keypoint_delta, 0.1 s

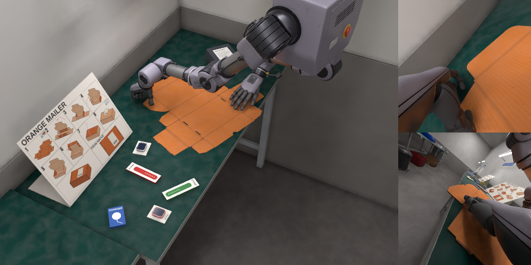R 223 1370 1538, -15 97 -18, -58 -23 -78, 31, tips 55 104 74, 30 144 96, 5 156 99, -20 145 97, -44 122 86. L -237 1327 1512, 7 99 -9, 60 -12 -79, 29, tips 16 -16 108, 24 -76 109, 5 -44 74, -11 -40 66, -27 -38 60. Base. Camera 2112, 0 71 70, 100 0 0

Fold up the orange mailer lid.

R496510494510498504525512526i498488513m500483517r501489510l500500500 L500504500503499496497501503t500500500i500500500m500500500r500500500l500500500 B500500500
